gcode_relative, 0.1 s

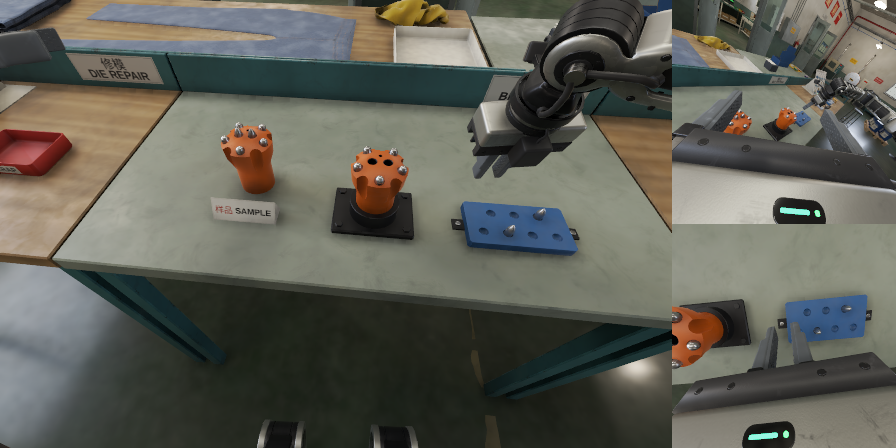R 472 -217 137, 29 -4 -96, 6 -100 6, 20. L 411 294 330, 56 -82 -7, -78 -56 27, 110. Base. Camera 115 3 452, 61 2 -79, 4 -100 0

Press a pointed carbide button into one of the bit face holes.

T1 G91 G1 X-7.0 Y-17.9 Z-12.2 A1.0 B-1.3 C-0.9 S19.6
